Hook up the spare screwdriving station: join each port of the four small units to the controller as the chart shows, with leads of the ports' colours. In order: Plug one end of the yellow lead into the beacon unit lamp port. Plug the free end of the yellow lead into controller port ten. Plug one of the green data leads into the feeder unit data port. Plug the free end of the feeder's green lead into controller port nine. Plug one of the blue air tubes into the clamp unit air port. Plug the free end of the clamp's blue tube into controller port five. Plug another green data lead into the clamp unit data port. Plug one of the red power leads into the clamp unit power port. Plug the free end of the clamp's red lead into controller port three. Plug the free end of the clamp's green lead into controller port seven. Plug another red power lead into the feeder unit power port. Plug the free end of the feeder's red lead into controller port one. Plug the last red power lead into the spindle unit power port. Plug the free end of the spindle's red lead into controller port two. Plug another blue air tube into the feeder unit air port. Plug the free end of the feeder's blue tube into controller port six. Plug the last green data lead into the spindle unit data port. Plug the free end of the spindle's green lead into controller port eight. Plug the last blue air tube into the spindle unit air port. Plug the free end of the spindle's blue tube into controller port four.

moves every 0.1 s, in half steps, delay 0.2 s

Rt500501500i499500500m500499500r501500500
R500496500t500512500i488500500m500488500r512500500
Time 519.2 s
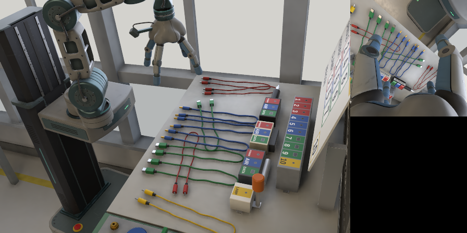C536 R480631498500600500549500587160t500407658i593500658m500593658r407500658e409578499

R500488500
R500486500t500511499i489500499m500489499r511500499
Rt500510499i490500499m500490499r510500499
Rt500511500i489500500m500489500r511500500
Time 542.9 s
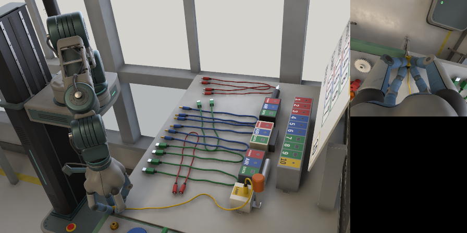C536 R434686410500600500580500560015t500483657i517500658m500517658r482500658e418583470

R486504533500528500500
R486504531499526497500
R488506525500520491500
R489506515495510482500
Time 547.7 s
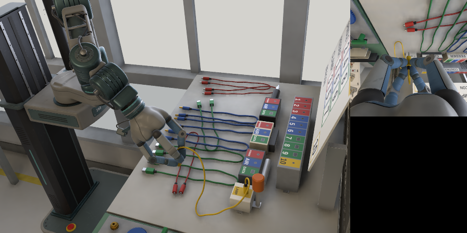C536 R484655420554581478580458544006t500484656i517500657m500509655r491500656e419572492

R605480521497500496500t500520488i468500478m500472479r529500478
R607482522t500519489i469500480m500474481r528500480
R606484519499500497500t500521487i466500476m500470477r531500476
R604486514497500496500t500524485i463500473m500467474r534500473
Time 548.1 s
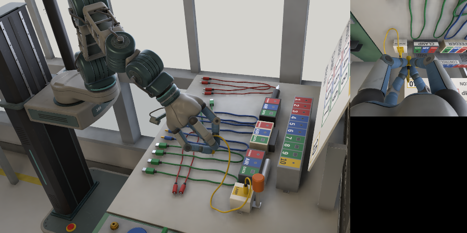C536 R507651425556580477579457544006t500484656i517500657m500509655r491500656e429575493

R600488508t500525484i461500471m500466472r535500471
R595494496
R590500487
R585506478
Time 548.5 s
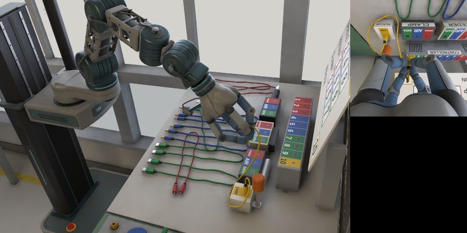C536 R529648427557579477579457544006t500484656i516500657m500508655r492500656e441580492

R580512471
R565518471
R549522477
R534526485
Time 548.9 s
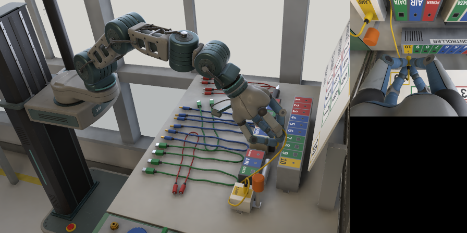C536 R547650423556579477579457544006t500484656i516500657m500508655r492500656e453594484

R523526489
R512518493499500497500t500520488i468500478m500472479r530500478
Rt500517490i472500482m500476483r526500482
R501498498
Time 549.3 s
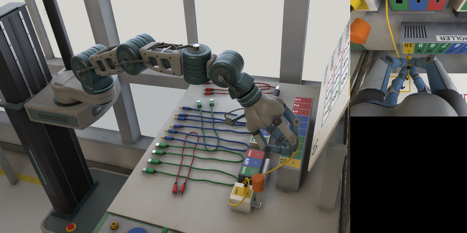C536 R554656420556579477579457544006t500484656i516500657m500508655r492500656e459608478

hold
hold
hold
hold
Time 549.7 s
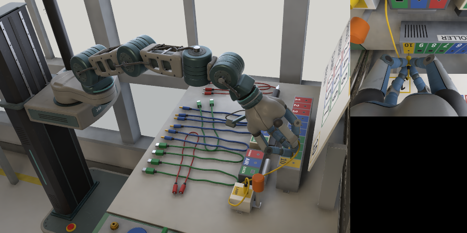C536 R554656420557579476578456545006t500484656i517500657m500509655r491500656e459609478

R504508497
R508514497
R506516496
R504512497498500499500
R504506500
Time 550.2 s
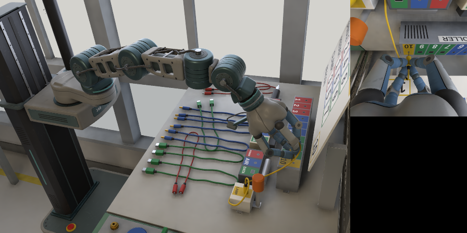C536 R555658419557579476578456544006t500484656i517500657m500509655r491500656e460612477

R504502500
R504504497
R504502497
R503506499
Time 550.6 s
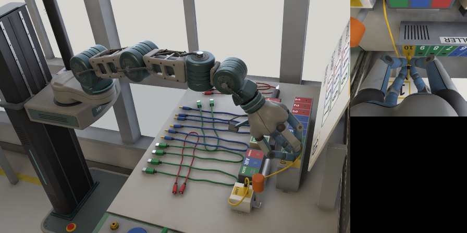C536 R556659419557578476578457545006t500483656i517500657m500509655r491500656e461613477

R500510500
Rt500520488i468500478m500472479r529500478
Rt500523486i464500474m500469475r533500474
R501506498t500525484i461500471m500466472r536500471
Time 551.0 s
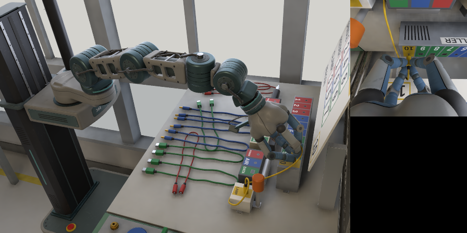C536 R556660419558578476578456545006t500483656i517500657m500509655r492500656e461614476

hold
hold
R503514499501500498500
R503524499499500497500
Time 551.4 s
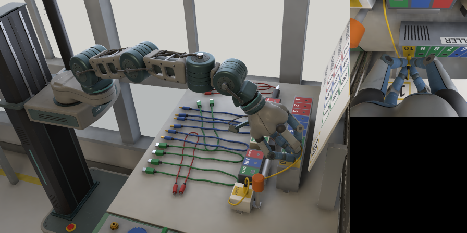C536 R556660419558578476578456545005t500484656i516500657m500508655r492500656e461614477

R504528497499500497500
R504530497
R504530497500500500500
hold
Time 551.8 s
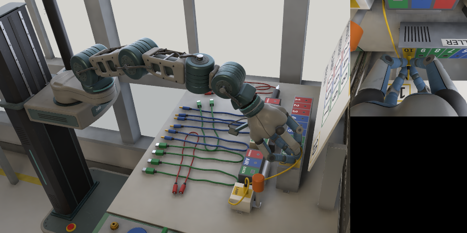C536 R556661419559577475577455545005t500484656i516500657m500508655r492500656e460612477

R503514499
R500508500
R498502499
R497496501
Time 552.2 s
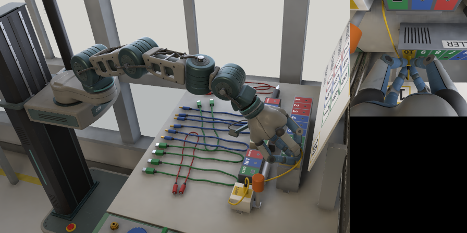C536 R556662419559577475577455545005t500484656i516500657m500508655r492500656e460611478

hold
Rt500523486i464500474m500469475r533500474
Rt500520488i467500478m500472479r530500478
Rt500521487i466500476m500471477r531500476
Rt500525484i461500471m500466472r535500470
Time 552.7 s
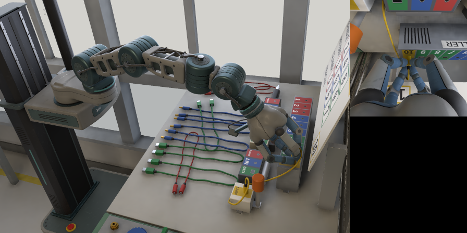C536 R556662419559577475577455545006t500484656i517500657m500508655r492500656e460610478

R498502499
R500504500i462500471m500467472r535500471
Rt500517490i471500481m500477482r525500481
R500500500t500503498i491500494m500498496r503500495
Rt500493501i506500500m500514502r486500501
Rt500492502i508500501m500517503r483500502
Rt500491502i509500501m500518503r482500503
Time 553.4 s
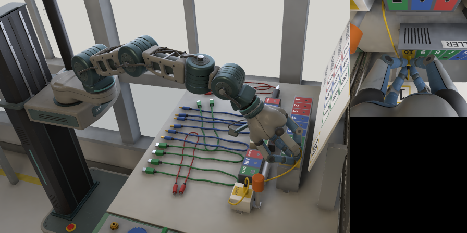C536 R556662419559577475577455545007t500483656i517500657m500509655r491500656e460610478

R498498499t500496501i506500501m500508502
R493488501t500499500i502500500m500502500r492500501
R487476505
R480464510t500501500i499500500
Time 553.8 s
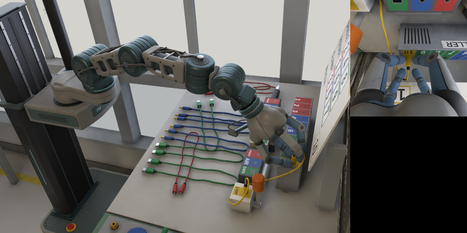C536 R556662419559577475577455545033t500474658i525500657m500526658r475500657e460610478

R471456515t500499500i501500500m500501500r496500501
R450454523502500505500m500501500r498500501e473438534
R428460530504500511500r502500500e463430540
R414466541507498514500r504500500e455428543
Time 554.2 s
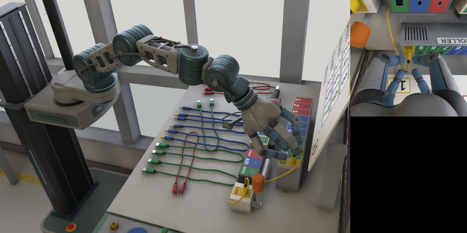C536 R551655421559576475577455545032t500475658i525500657m500526657r470500658e457600481

R406472544508498517500e451432543
R402482544507500519500
R403492547506498520500
R403504547506498520500
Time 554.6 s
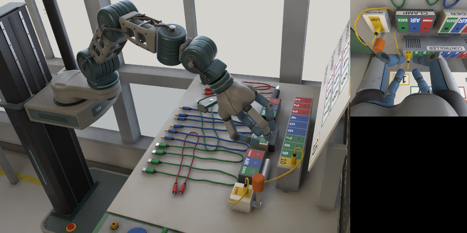C536 R534648428553582478580460544034t500474658i527500657m500527657r473500658e447585491

R403516547507498523500
R405528546507498523500
R409536548505498522500
R409540548504500524500
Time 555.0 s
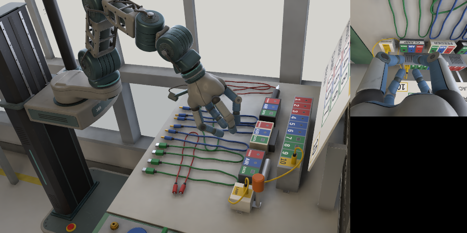C536 R513648439542589481585470544034t500474658i527500657m500527657r473500658e437575501

R409540548504500524500
R410540546504498524500
R411542544506498525500
R419548541509498524500
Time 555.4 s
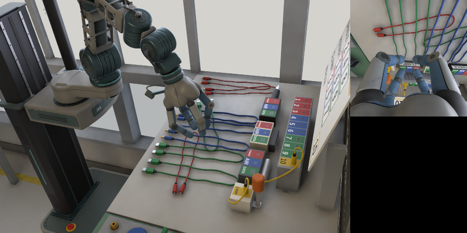C536 R493656449528595484588482544034t500473658i527500657m500527657r473500658e431570511

R427556537509500522500
R440564529512500521500
R451566523515500520500
R465558517515500516500
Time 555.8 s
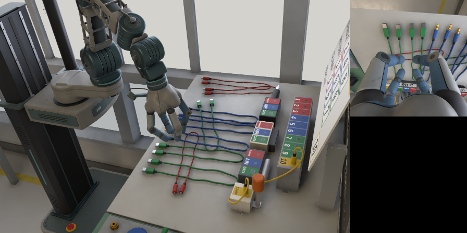C536 R475667458513599489590493544034t500473658i527500657m500527657r473500658e428569515

R477544511512500512500
R488524506
hold
hold
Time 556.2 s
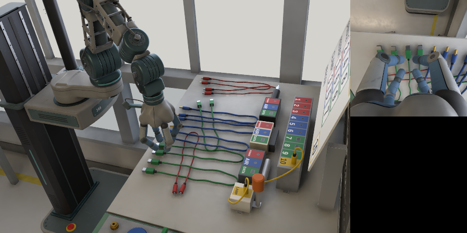C536 R467679462501600499590499544034t500473658i527500657m500527657r473500658e431571509

hold
R501508498500496500500t500506500i495500500m500495500r506500500
R499518497500492500500
R499522497500492500500i495500500m500495500
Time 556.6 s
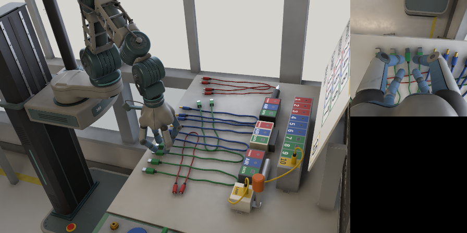C536 R466680462500600500590500544034t500474658i526500657m500527657r474500658e432571509

R500520500500492500500t500503499i497500499m500497499r504500498
R500514500t500504498i495500498m500495498r506500497
R500510500t500501500i499500500m500498500r501500500
R500510500
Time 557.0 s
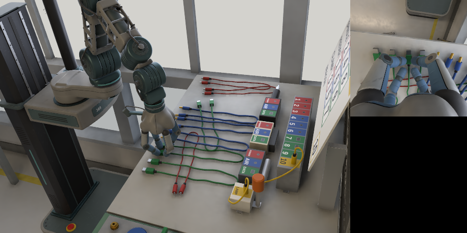C536 R466684462500600500587500549022t500480657i521500657m500521657r480500657e433572506

R497510501m500501501r498500501
R481508507500504500500t500502499i497500499m500497499r503500499
R463508513500510500500t500501499i498500499m500498498r503500498
R444508520502514501500i500500501m500499499r502500499
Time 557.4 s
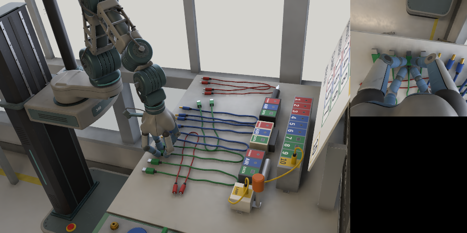C536 R466686462500600500587500549020t500481657i519500656m500520657r481500657e434573505

R438506524502514501500i500500501m500499499
R448506522500512500500t500502500r501500500
R459508516499510497500e483494521
R473508511499506493500
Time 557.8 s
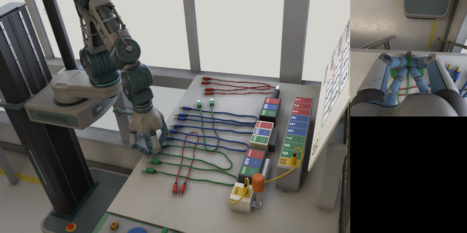C536 R456686466501600499591500541018t500481657i518500656m500518656r483500656e429570509

R483508508495502487500t500502499
R488508506492500479500i498499499
R491508505489500473500e475494519
R494506504489500468500e481498517
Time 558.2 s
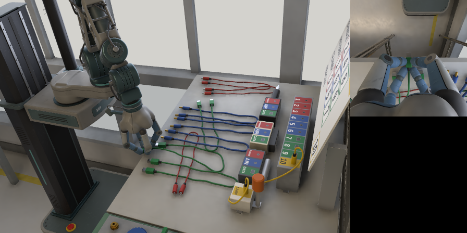C536 R451686468508600496592494538018t500481657i520500657m500518656r483500656e425569513

R496508505489500468500
R496508503487500467500
R496508503487500467500
R496506503486500469500
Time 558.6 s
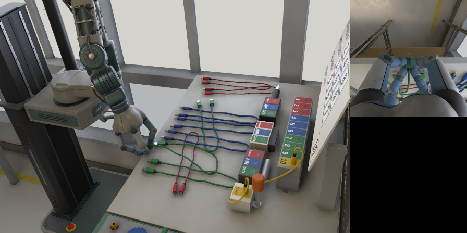C536 R450687468530595488589477540018t500480657i521500657m500518656r483500656e420568517

R497506501487500472500
R498506499491500476500
R500504500492500483500
R500502500495500491500
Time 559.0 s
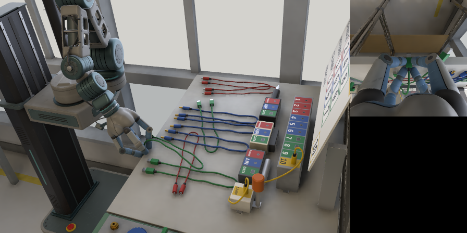C536 R449688468549585480582462543018t500480657i521500657m500517656r484500656e415571515

hold
R503500499501500498500
hold
hold
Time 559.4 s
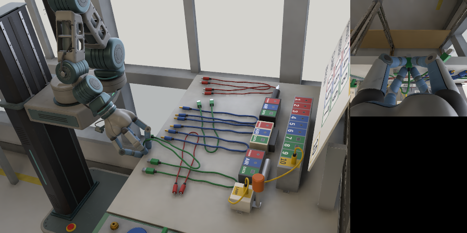C536 R449689468554581477580459544018t500480657i521500657m500517656r484500656e412573512

R503498499t500508497i485500493m500490496r510500495e502502510
R502496501501500503500t500513494i478500488m500483491r517500490e506502516
R502494501t500514493i476500487m500483490r517500490e506500516
R500492500501500503500i475500486m500484490e506498516
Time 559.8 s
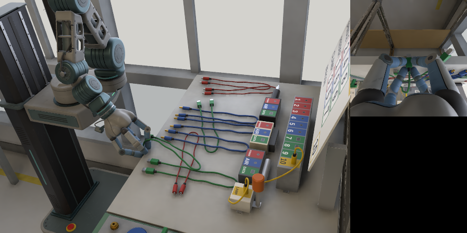C536 R449688468554581478580458543015t500481657i521500657m500515655r486500655e411573513

R498484499502500505500t500515492i474500485m500483490r516500490e511496529
R500474500503500508500i473500485m500483490r517500490e514494544
R504464500503500508500t500516491i472500483m500482489r518500489e515492547
R511460496t500517491i471500482m500481488r519500488e513490544
